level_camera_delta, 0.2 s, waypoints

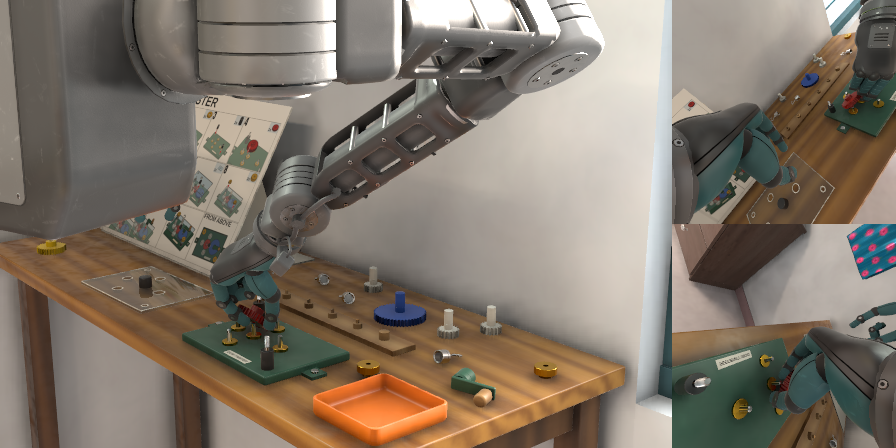R -111 440 1240, 16 91 38, -93 1 36, 13, tips 16 24 124, 17 59 123, 6 45 63, -10 43 56. L -262 335 1401, 0 100 0, -96 0 -27, 14, tips 15 -26 124, 15 -68 126, 6 -43 74, -10 -41 66. Base. Camera 1278, 0 24 97, 100 1 0

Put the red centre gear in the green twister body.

R500477501500500500511t500491500i499513502m500500503r500499502 L500500500500500500499t500501500i500500500m500501499r500500500 B500500500
